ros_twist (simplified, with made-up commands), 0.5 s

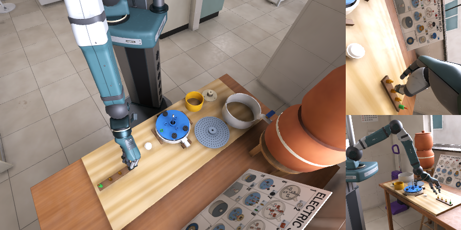R 604 214 82, 40 -28 -87, 57 82 0, 11, tips 15 28 125, 15 65 126, 6 44 75. Base. Camera 732 419 748, -51 -10 -86, -23 97 2

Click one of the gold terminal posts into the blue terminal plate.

twist: {linear: {x: -0.001, y: -0.001, z: -0.046}, angular: {x: 0.00, y: 0.00, z: 0.00}}
gripper: {position: 0.011}
thumb: {thumb_x: 0.000, thumb_y: 0.000, thumb_z: 0.000}
index: {index_x: 0.000, index_y: 0.000, index_z: 0.000}
middle: {middle_x: 0.000, middle_y: 0.000, middle_z: 0.000}
cmd_vel: {linear: {x: 0.000, y: 0.000}, angular: {z: 0.000}}
